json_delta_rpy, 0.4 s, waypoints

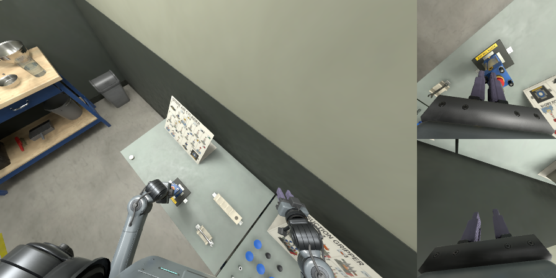R 363 -300 314, 71 0 -71, 0 100 -1, 30. L 223 242 171, 0 0 -100, 97 23 0, 13. Base. Head 15 64. Camera 220 16 992, 42 11 -90, 26 -97 0

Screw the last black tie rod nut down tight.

{"right": {"position": {"x": 0.3, "y": 0.2, "z": 0.3}}, "left": {"position": {"x": -5.3, "y": 0.6, "z": 0.0}, "rotation": {"roll": 0.0, "pitch": 0.0, "yaw": 24.9}}, "base": {"forward": -0.3, "left": -0.3, "turn_left": 0.0}, "head": {"pan": 0.1, "tilt": 0.0}}
